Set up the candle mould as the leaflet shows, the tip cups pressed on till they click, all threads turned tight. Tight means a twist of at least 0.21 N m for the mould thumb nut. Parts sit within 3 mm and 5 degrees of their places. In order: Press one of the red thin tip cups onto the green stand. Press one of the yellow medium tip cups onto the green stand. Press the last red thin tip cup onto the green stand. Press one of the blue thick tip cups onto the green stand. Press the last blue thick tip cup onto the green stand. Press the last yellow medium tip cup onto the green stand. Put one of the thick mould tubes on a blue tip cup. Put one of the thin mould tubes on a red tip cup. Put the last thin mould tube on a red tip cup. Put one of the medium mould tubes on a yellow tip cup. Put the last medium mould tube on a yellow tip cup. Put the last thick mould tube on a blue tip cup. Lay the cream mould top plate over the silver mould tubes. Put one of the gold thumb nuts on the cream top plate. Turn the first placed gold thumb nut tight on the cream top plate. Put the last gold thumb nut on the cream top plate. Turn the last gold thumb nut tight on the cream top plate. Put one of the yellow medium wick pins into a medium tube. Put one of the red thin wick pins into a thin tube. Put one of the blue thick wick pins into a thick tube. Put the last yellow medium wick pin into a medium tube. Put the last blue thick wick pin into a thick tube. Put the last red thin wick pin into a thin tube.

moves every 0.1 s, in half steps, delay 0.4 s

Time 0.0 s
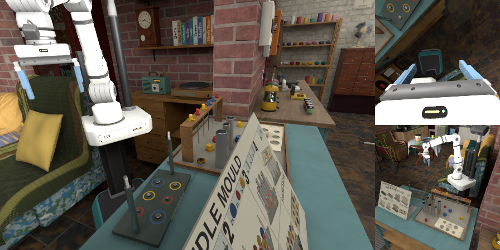C523 R405528384500600500416500446110e390449474

hold
E508501
E528505
E558510
E591516
E621521
E643525
E657527
E661528
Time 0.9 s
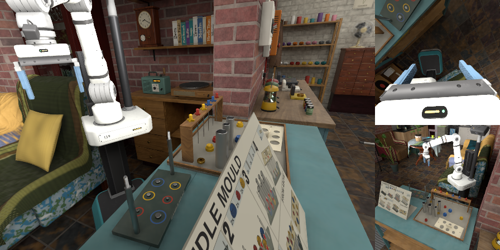C523 R405528384500600500416500446110e390449474

E655527
E638524
E613520
E580514
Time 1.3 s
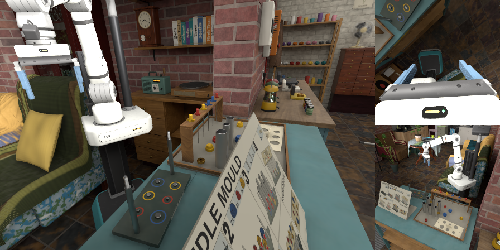C523 R405528384500600500416500446110e390449474

E546508
hold
hold
hold
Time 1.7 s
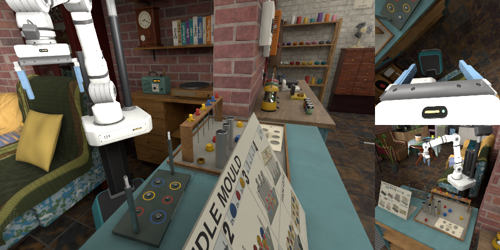C523 R405528384500600500416500446110e390449474

hold
hold
hold
E498500
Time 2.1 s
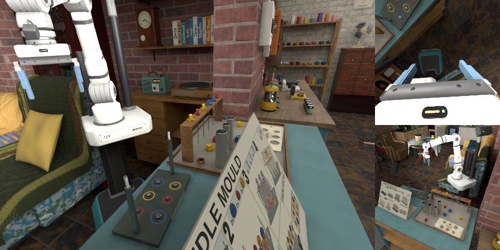C523 R405528384500600500416500446110e390449474

E485499
E462497
E433494
E403492
E377490
E355488
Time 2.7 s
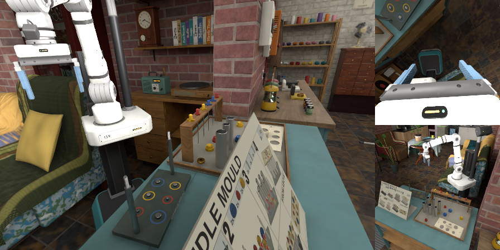C523 R405528384500600500416500446110e390449474

E339487
E329486
E326486
E330486
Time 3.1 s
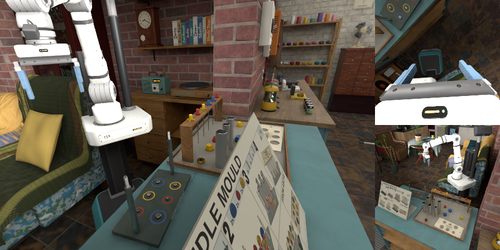C523 R405528384500600500416500446110e390449474

E340487
E357488
E380490
E408492
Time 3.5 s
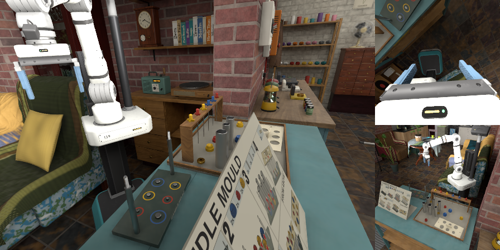C523 R405528384500600500416500446110e390449474

E440495
hold
hold
hold
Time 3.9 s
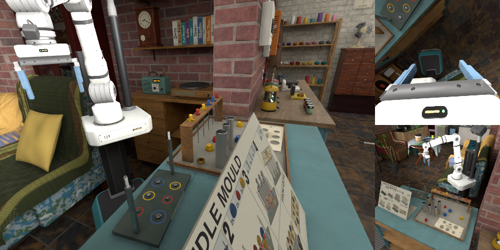C523 R405528384500600500416500446110e390449474

hold
hold
hold
hold
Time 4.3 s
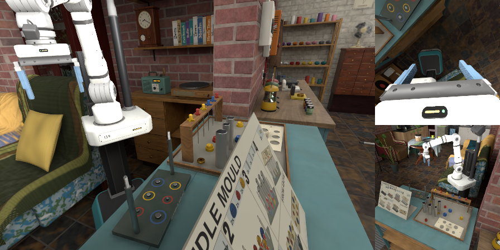C523 R405528384500600500416500446110e390449474

B500500502
B499500508
B499500518
B498500531
R502500500 B498500543
B497500555
B497501566
R502500500 B496501578
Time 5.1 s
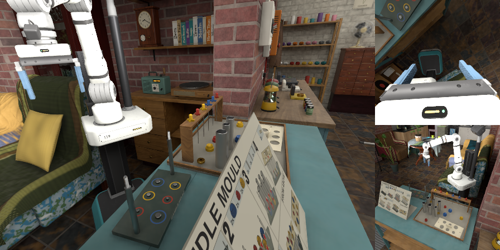C523 R406528385500600500416500445110e390449474

B496501588
B496502599
R504500501 B495501607
B494502615
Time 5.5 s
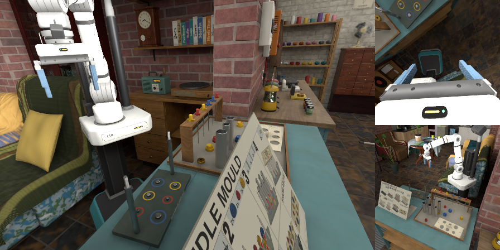C523 R418528389500600500423500436110e392449477

B495504619
R506502501500498500500 B495505621
B492502621
B493505621
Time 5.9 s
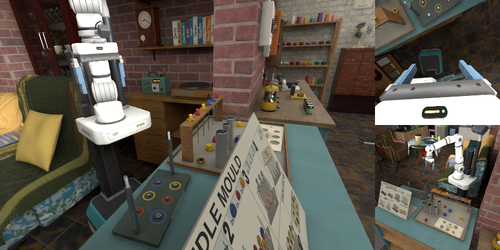C523 R438528400500600500436500423110e396449482

B494509617
B492506617
B491506616
B496512604
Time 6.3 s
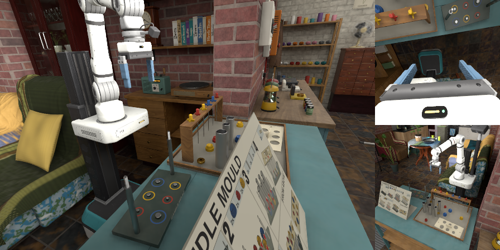C523 R459527419500600500458500409110e400449488

B496511596
B495507588
B498511577
B499513566
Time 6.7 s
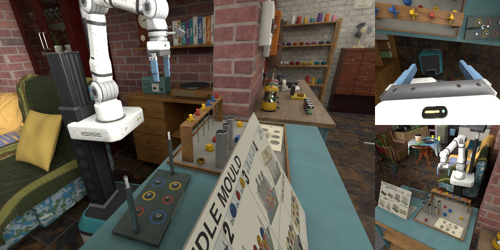C523 R476527443501600500482501402110e402449495

R506502504 B498510556
B499511550
R500500500500502500500 B500513535
B501513528
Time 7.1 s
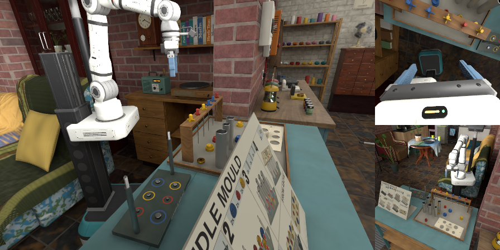C523 R486528466500600500501500400110e401449500

B504513521
B511514511
R503500501 B521513504
B532512494
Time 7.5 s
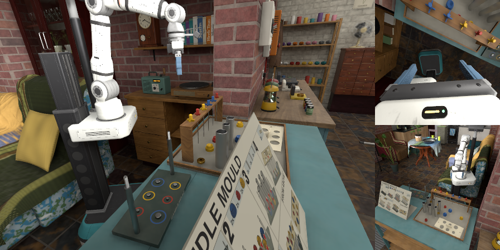C523 R488528475500600500509500400110e401449502

R505502496 B540511486
B545510483
B548509482
B548508482
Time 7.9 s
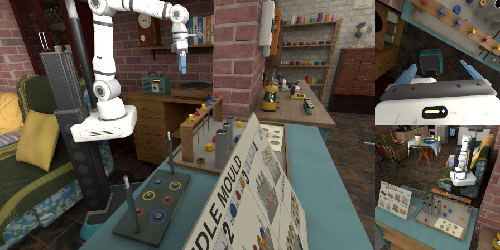C523 R494527482500600500514500401110e408449505

B545508482
B540508482
B532507482
B522507482
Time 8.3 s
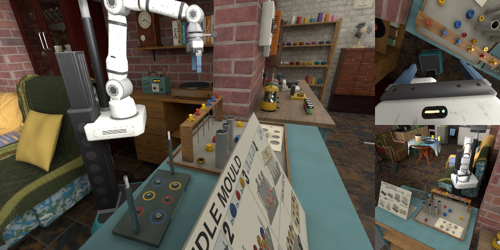C523 R513528485500600500515500401110e427449508

B511507480
B507507473
B509506466
R502502499 B513506453
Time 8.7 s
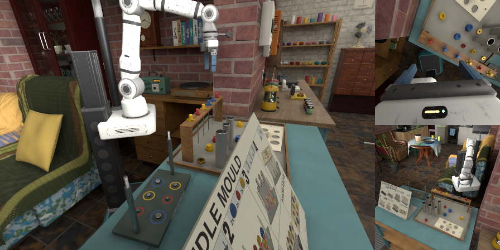C523 R527528487499600500515500401110e439449510

R502502499 B516506434
R497498497 B519505415
B522503398
B523502384
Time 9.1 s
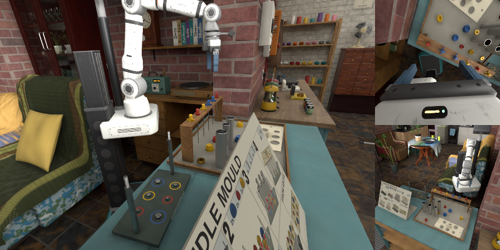C523 R528527483500600500511500401110e442449509

R501502497500502500500 B524502377
B525500374
B524498379
B521498386
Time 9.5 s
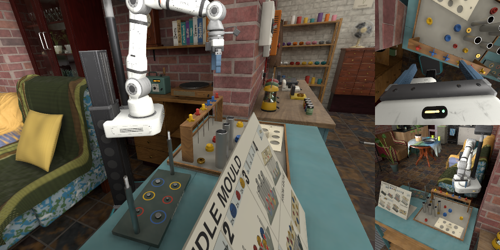C523 R530528468500600500498500400110e448449505

B516497400
R495496504 B514493425
B508493448
R500498506500498500500
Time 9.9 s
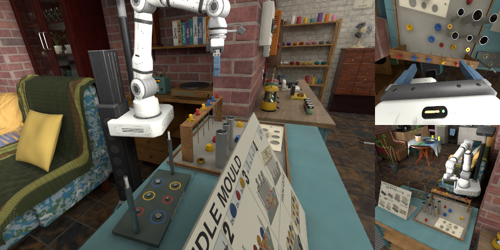C523 R527528443499600500475500403110e454449498

hold
hold
R503502500
hold
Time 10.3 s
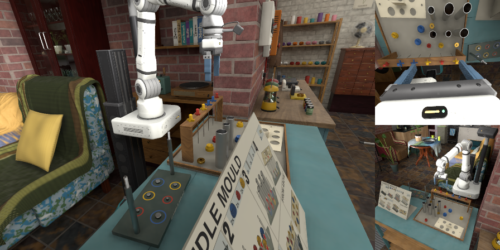C523 R519528428500600500460500408110e455449494

hold
hold
hold
hold
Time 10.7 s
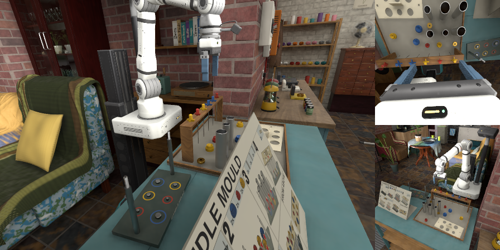C523 R519528428500600500460500408110e455449494

hold
R501500499500502500460 B500500500
R504502496500508500460
R508504488499516499460
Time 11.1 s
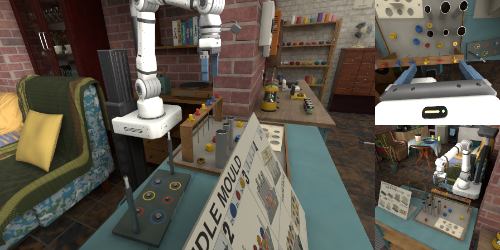C523 R518528428500600500460500408110e455449494

R512506481500526497460
R513506477500534497460
R514508475497538497460
R516508477497538497463
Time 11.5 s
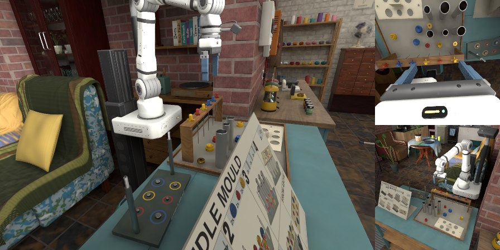C523 R519528427500600500457500410098e456450493

R516508477497536497500
R516508474497536497500
R514506475497538497500
R516506477497538497500
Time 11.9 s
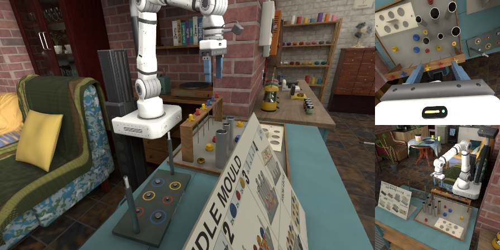C523 R522529422502600498436500423062e459451489

R514508475497538497500
R516508474499536499500
R514508475497536500500
R514508475496536499500
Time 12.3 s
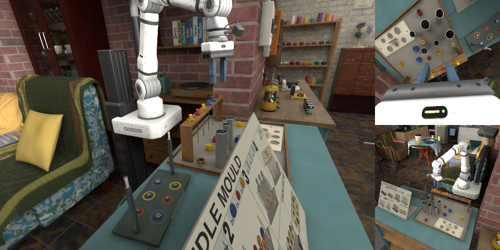C523 R525531417503600496418500443039e462452486

R514508475496538499500
R514506475496538499500
R514508475497536500500
R514508475497536500500
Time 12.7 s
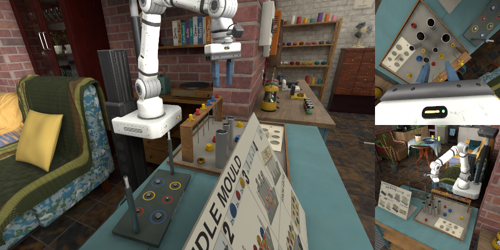C523 R528533412502600494406500467039e466454482

R514508475496538499500
R514508475496538499500
R514506475497536500500
R514508475497536500500
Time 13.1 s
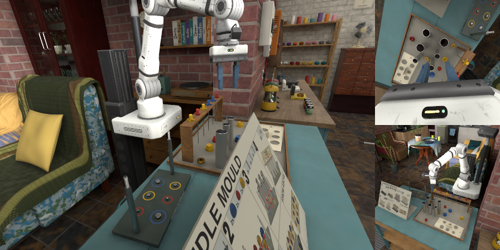C523 R531534407500600491400500494039e470456478

R514508475496536502500
R512506475496538502500
R512506475497538500500
R512508475497538500500
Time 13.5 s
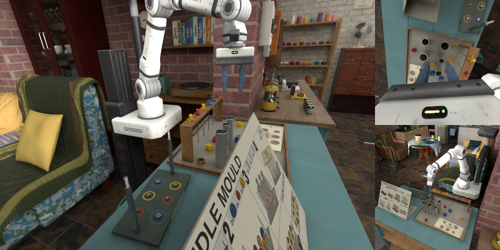C523 R534536401498599489402500521039e474459474

R513508477496536502500
R514508475497536503500
R513508477497536503500
R513508477497538503500
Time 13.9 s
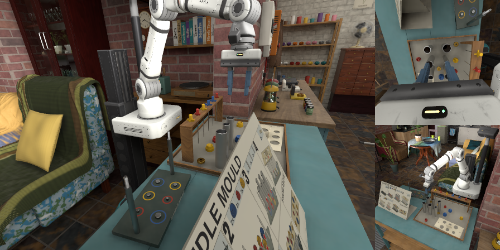C523 R537538396494599488412500547039e478462469

R513506477497538503500
R513508477497536503500
R513508477499536501500
R513508477499536501500
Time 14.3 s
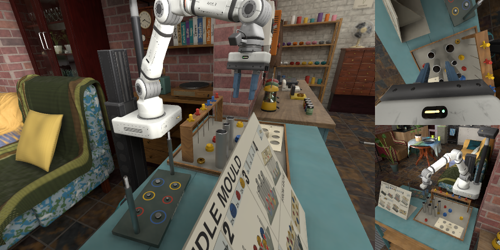C523 R540539391488599488427500569039e484467464

R513508477497538503500
R513508477497538503500
R515508478497536503500
R512506478500536503500
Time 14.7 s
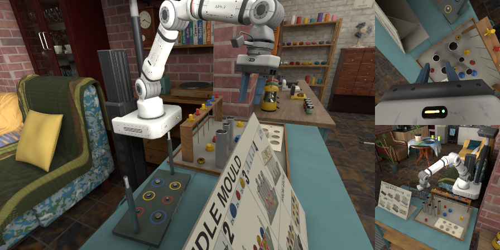C523 R543541387484598491448500586039e489474458

R513508480500536503500
R513508480500536503500
R511506483499530504500
R508504485500522503500
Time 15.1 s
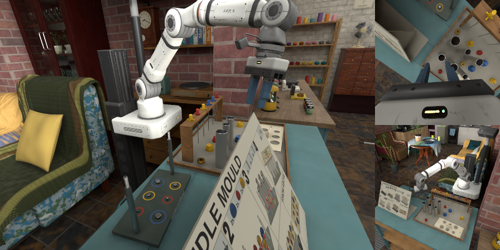C523 R546543382479598494473500596039e495482452

R505502491499512501500
hold
R499500501500500500500
hold
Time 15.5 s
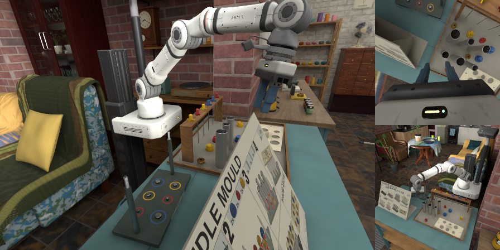C523 R548544378476597499497500600039e499493446

R501500501
R515500508500504497500
R528506517500508492500
R547528529499514486500
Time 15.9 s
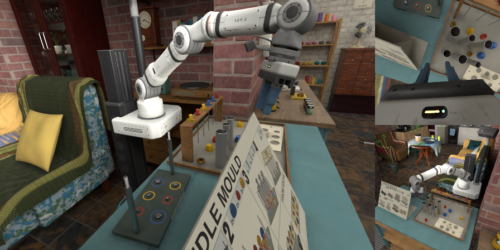C523 R549544377476597500500500600039e500493445

R561552537498520482500
R568570541498520479500
R567578537498520479500
R557582533498518482500
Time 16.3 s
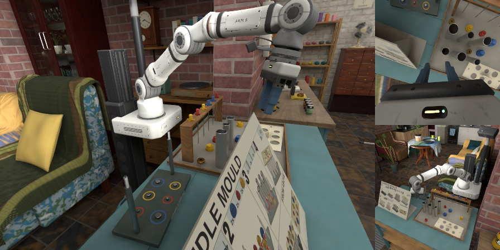C523 R553545379480598501504500600039e501493447

R548590528497514486500
R533596520498510490500
R522596512498506493500
R510584504
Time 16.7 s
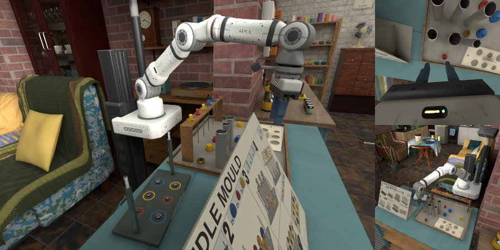C523 R566560387494600501519500598039e503491451

R503564503
R499534501
hold
hold
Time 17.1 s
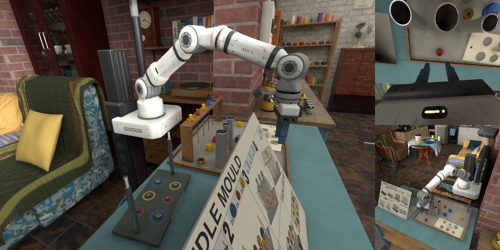C523 R573580391500600500525500597039e506495450

R500498500
R500502500
R496518507
R492538512
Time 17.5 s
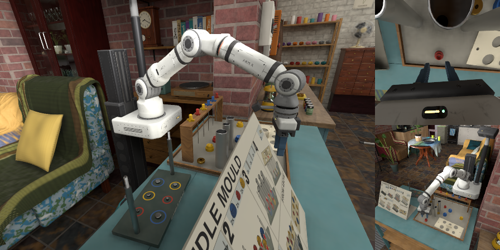C523 R573587391500600500525500597039e507497450

R493552510
R496554504
R499546501
R499530501
